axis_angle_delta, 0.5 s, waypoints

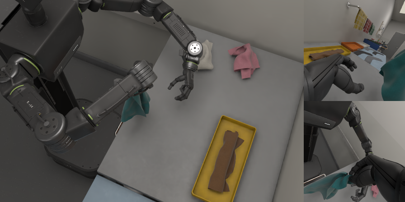R 443 -6 1207, 0 0 -100, -44 90 0, 0, tips 14 34 104, 19 46 105, 5 45 105, -9 36 47, -18 35 43. L 539 104 1003, -51 -72 -47, -82 58 1, 44, tips 13 -11 104, 20 -68 105, 5 -68 105, -8 -34 56, -18 -33 50. Base. Camera 737 -531 2172, -20 42 -88, 91 42 -1

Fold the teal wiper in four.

right position: -0.5 0.0 0.0; rotation: 0.00 0.01 1.00 8.9; thumb: 0.0 0.8 -0.3; index: -0.1 -0.5 -0.2; middle: 0.0 -0.3 -0.1; ring: 0.0 0.0 0.0; little: 0.0 -0.1 0.0
left position: 0.6 -1.3 0.2; rotation: -0.07 0.03 -1.00 2.0; gripper: 4.4; thumb: 0.0 0.0 0.0; index: 0.0 0.0 0.0; middle: 0.0 0.0 0.0; ring: 0.0 0.0 0.0; little: 0.0 0.0 0.0
base: 0.0 0.0 0.0
